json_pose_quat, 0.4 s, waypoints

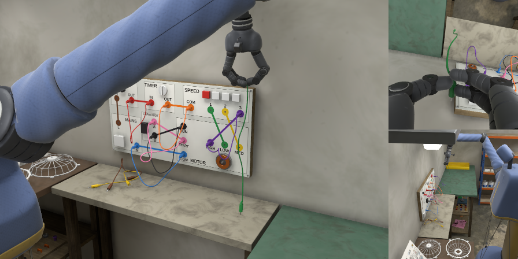R 730 -465 1299, 22 0 -98, -13 99 -3, 0, tips 0 -13 159, 15 3 161, -15 12 161. Base. Camera -398 -933 1526, 83 48 -29, 50 -87 -1
{"arm": {"position": [0.730, -0.465, 1.299], "rotation": [0.108, -0.066, 0.992, -0.008], "gripper": 0.000, "thumb": [0.000, -0.013, 0.159], "index": [0.015, 0.003, 0.161], "middle": [-0.015, 0.012, 0.161]}, "base": [0.000, 0.000, 0.000]}

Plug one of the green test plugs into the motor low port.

{"arm": {"rotation": [0.108, -0.068, 0.992, -0.008], "thumb": [0.000, 0.011, 0.141], "index": [0.015, -0.016, 0.147], "middle": [-0.015, -0.010, 0.147]}}
